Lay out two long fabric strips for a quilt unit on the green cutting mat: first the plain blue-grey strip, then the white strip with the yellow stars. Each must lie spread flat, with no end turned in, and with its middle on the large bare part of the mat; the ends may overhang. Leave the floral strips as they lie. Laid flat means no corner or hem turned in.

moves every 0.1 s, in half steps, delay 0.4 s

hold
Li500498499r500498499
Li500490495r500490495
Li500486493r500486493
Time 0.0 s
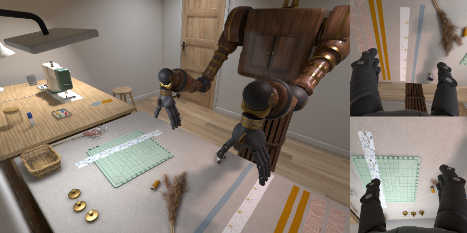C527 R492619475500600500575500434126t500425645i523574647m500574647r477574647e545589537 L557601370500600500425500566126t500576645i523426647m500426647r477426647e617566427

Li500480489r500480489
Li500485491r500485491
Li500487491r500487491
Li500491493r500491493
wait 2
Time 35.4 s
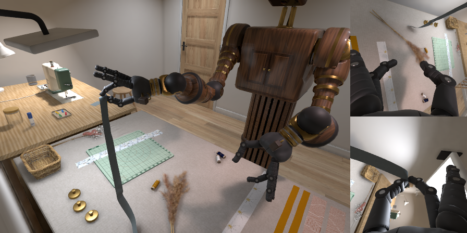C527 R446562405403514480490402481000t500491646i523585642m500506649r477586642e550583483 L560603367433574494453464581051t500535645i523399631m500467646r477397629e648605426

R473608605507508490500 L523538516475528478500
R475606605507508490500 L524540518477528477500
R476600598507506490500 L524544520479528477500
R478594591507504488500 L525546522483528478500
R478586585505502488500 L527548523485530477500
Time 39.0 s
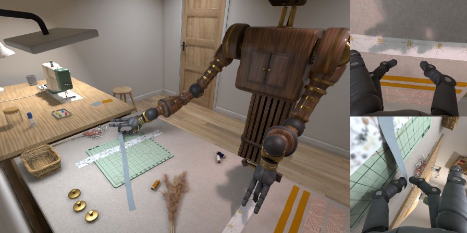C527 R421658508416554500448419472024t500478645i523593637m500519647r477593637e538605556 L591657391497600495566506575051t500535645i523399631m500467646r477397629e649615457

R498490532497504497500i500506494r500504496 L501504504
R503488524495504497500 L503508510502500499500
R505476511491504498500 L504512513504500499500
R509466502490502501500r500504496 L504514515504500501500
R509452495490500503500i500501500r500504496 L507516517504500501500
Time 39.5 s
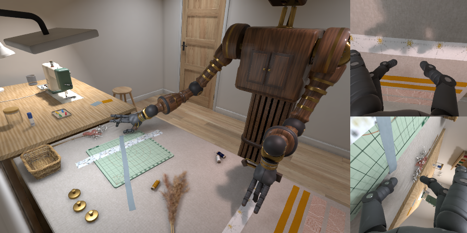C527 R421656516417556501446419476050t500465645i523598633m500533647r477600631e538603563 L591657391497600495566506575051t500535645i523399631m500467646r477397629e649615457

R510442493491498505500 L507516519504500501500
R511436489491498505500 L507514519506500500500
R513436486491496505500 L507512517
R511434474489494505500 L507514517504500499500
R511436464487494506500 L505514517504500501500
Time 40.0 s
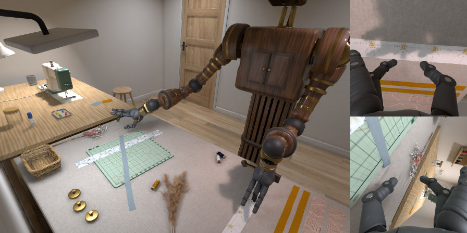C527 R423645516416554497447417484050t500465645i523603629m500533647r477600632e537600571 L593661395497600498566503575051t500535645i523399631m500467646r477397629e651615460

R507442459487494506500 L504510513504500501500
R506450463489496505500 L505508509504500499500
R504470478493498504500
L501502502
R500500500500498500500
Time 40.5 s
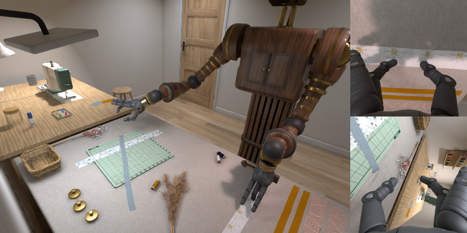C527 R426628508414549487452413490050t500465645i523602629m500533647r477600632e536597577 L594665400497600503566500575051t500535645i523399631m500467646r477397629e653616462

hold
hold
hold
L500500500
L501502502
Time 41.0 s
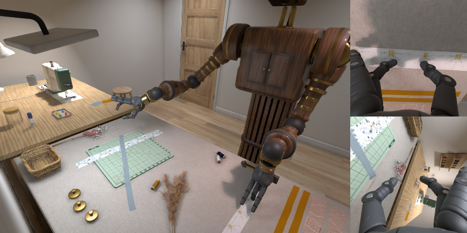C527 R426624505413547484453412492050t500465645i523602629m500533647r477600632e535596577 L594665401497600504566499575051t500535645i523399631m500467646r477397629e653616462

L501504502
L500504500
L500504500
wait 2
Lt500496500i500498498m500503501
Lt500495500m500504501
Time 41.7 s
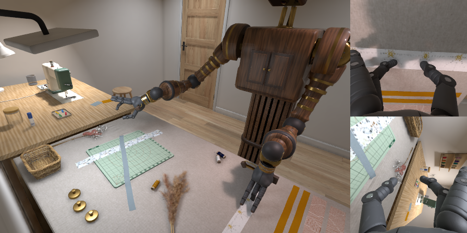C527 R426624505413547484453412492050t500465645i523602629m500533647r477600632e535596577 L594666401497600504566499575050t500535645i523399631m500467646r477397629e653616462

hold
Lt500495500i500498498m500505500
Lt500495500m500505500
Lt500495500m500506500
L502504501t500495500
Lt500495500m500506500
Lt500495500
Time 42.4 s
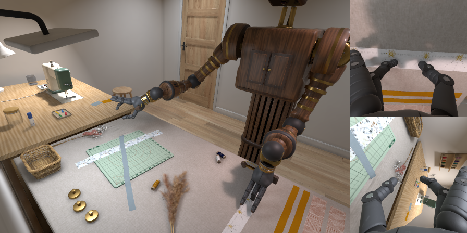C527 R426625505413547484453412492050t500465645i523602629m500533647r477600632e535596577 L594666401497600503566500575043t500530645i523400631m500469647r477397629e653616462

Lt500495500m500506500
Lt500495500m500506500
Lt500495500
Lt500495500m500506500
Lt500495500m500506500
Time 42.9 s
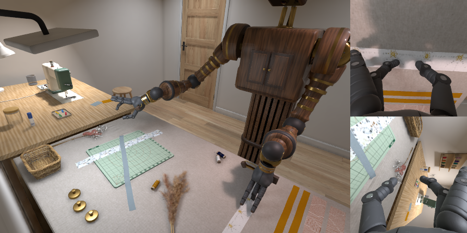C527 R426625505413547484453412492050t500465645i523602629m500533647r477600632e535596577 L594666401497600503566500575033t500523645i523400632m500473647r477397629e653616462

Lt500495500m500506500
Lt500495500m500506499
Lt500495500m500506499
Lt500495500m500506500
Lt500495500m500505500
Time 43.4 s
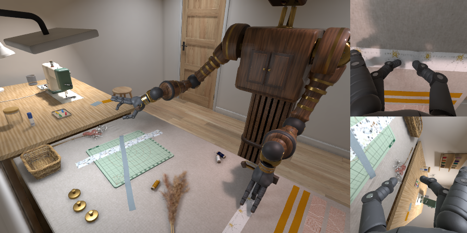C527 R426625505413547484453412492050t500465645i523602629m500533647r477600632e535596577 L594666401497600503566500575021t500516645i523400632m500477647r477397629e653616462

Lt500495500m500505500
Lt500495500m500505500
Lt500501500m500505500
L499502498t500501500m500505500
Lm500505500
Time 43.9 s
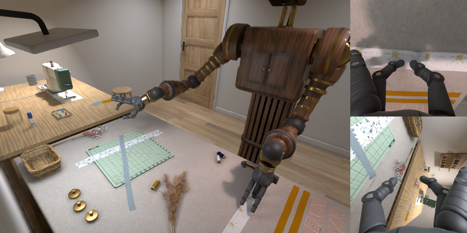C527 R426624505413547484453412492050t500465645i523602629m500533647r477600632e535596577 L595666401497600504566499575008t500510645i523400632m500484647r477397629e653616462

Lm500505500
Lm500505500
Lm500506500
Lm500506500
L501504502m500502499
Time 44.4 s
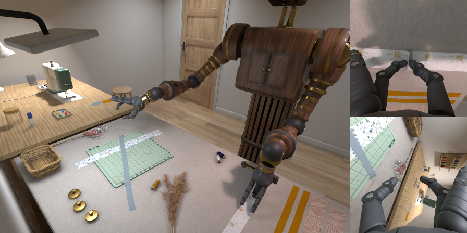C527 R426625505413547485453412492050t500465645i523602629m500533647r477600632e535596577 L594666401497600504566499575001t500510645i523400632m500491647r477397629e653616462

Lt500492497i500498499m500510495r500501501
Lt500487494i500502501m500518490r500504504
Lt500483492i500505504m500524486r500507506
Li500506505r500507506
Li500506505m500524487r500507505
Li500507505r500507505
Li500507505r500506504
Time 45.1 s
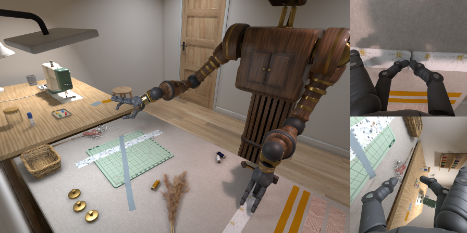C527 R426624505413547484453412492050t500465645i523602629m500533647r477600632e535596577 L594666401497600503566499575000t500510645i523401632m500494647r477400631e653616462

Li500506504r500507504
L501500502t500484493i500505503m500523487
L501494502501500502500t500493496i500499499m500512493r500499499
L501486504t500510499i500491493m500491498r500489493
L501484504t500522500i500485489m500476500r500487491
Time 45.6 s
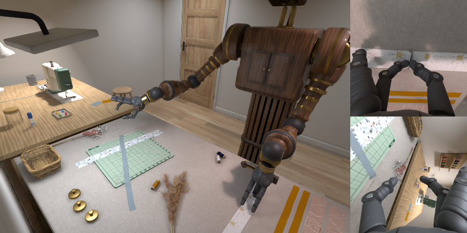C527 R426624505413547484453412492050t500465645i523602629m500533647r477600632e535596577 L594666401497600504566499575000t500510645i523410639m500494647r477410639e653616462

L501488502t500525500m500472500r500488491
L500494500t500518500i500492494m500480501r500495495
L499496498499500502500t500509500r500496496
Lt500503500m500498500r500497497
hold
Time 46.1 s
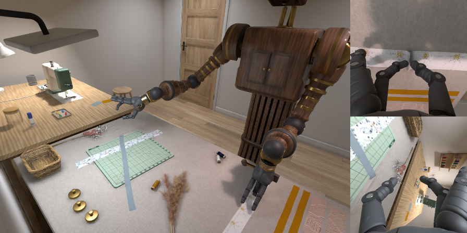C527 R426624505413547485453412492050t500465645i523602629m500533647r477600632e535596577 L594663401496600504566500575022t500521645i523402633m500481646r477403634e653616463

L501500502
L500502500i500498498
L500504500
L500506500
L501508502
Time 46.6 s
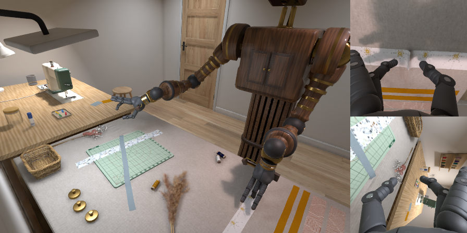C527 R426624505413547485453412492050t500465645i523602629m500533647r477600632e535596577 L594663401495600503566501575048t500533645i523399631m500468646r477398629e653616463

L500508500
L500508500
L500508500
hold
hold
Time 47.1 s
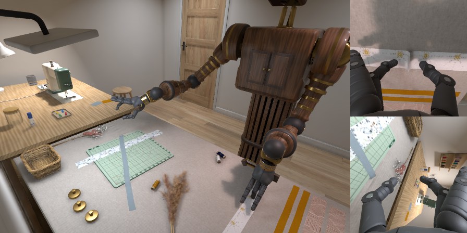C527 R426624505413547485453412492050t500465645i523602629m500533647r477600632e535596577 L594665401495600503566501575048t500533645i523399631m500468646r477398629e653616463

hold
hold
L500502500
hold
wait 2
L500502500
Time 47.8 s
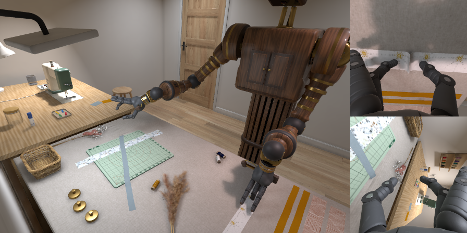C527 R426624505413547484453412492050t500465645i523602629m500533647r477600632e535596577 L594666401495600503566501575048t500534645i523399631m500468646r477398629e653616463

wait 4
Lt500495500i500498498m500505500
hold
hold
L500504500t500495500m500504500
Lt500495500m500504500
L500502500m500504500
Lt500495500m500504500
Lt500495500i500498498m500504500
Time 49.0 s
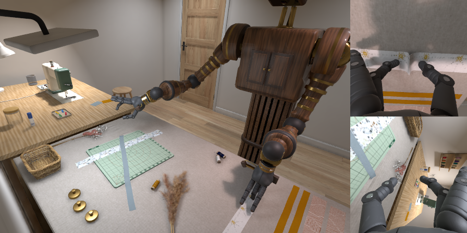C527 R426624505413547484453412492050t500465645i523602629m500533647r477600632e535596577 L594666401496600503566500575041t500531645i523399631m500473646r477398629e653616463

Lt500495500m500504500
Lt500495500m500504500
Lt500495500m500504500
Lt500494500m500504501
Lm500504501
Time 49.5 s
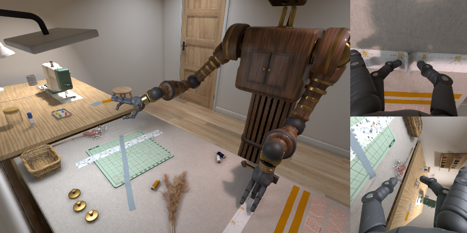C527 R426625505413547484453412492050t500465645i523602629m500533647r477600632e535596577 L594666401496600504566500575031t500527645i523400631m500478646r477398629e653616463

L499502498t500494500m500505500
Lt500494500m500506500
Lt500494500m500506500
L500502500t500494500m500506500
Lt500494499m500506499
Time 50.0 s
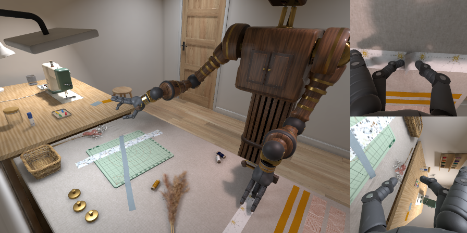C527 R426624505413547484453412492050t500465645i523602629m500533647r477600632e535596577 L594666401496600503566500575021t500522645i523400632m500484647r477398629e653616463

Lt500494499m500506499
Lt500494500m500506500
L500502500t500495500m500505500
Lt500495500m500505500
L500504500t500494499
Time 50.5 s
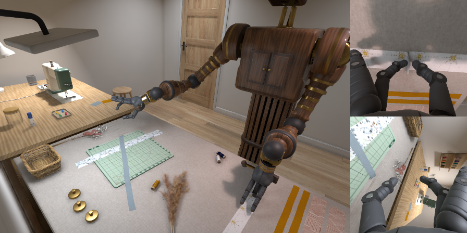C527 R426624505413547484453412492050t500465645i523602629m500533647r477600632e535596577 L594666401496600503566500575006t500516645i523400632m500492647r477398629e653616463

Lt500497499m500503499
L500504500t500491496i500498499m500512494r500502502
L500502500t500486493i500502501m500520489r500506505
Lt500482492i500505504m500525486
Li500506505r500506505
Li500506505r500506505
